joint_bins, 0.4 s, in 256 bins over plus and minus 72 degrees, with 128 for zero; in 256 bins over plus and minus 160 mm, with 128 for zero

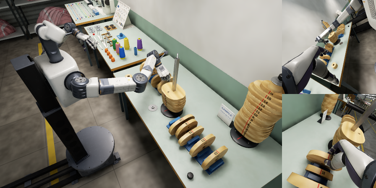R joints 76 25 -75 61 38 -108 137, 698 -301 143, 28 -6 -96, -23 -97 0, 7, tips 15 32 124, 16 63 125, 7 44 67, -10 40 59, -21 39 54. L joints 7 69 26 130 121 -78 -26, 355 251 334, 12 -32 -94, -32 88 -34, 96, tips 15 12 123, 21 -106 124, 4 -106 125, -13 -107 122, -28 -104 102. Torso joints 593. Base. Camera -110 -998 998, 44 58 -69, 76 -65 -6

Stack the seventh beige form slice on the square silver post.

133 129 130 132 128 122 124 0 128 128 128 128 128 128 128 129 126 128 128 128 128 129 127 128 128 128 128 128 128 128 255 128 128 128 128 128 128 128 128 128 128 128 128 128 128 128 128 128 128 128
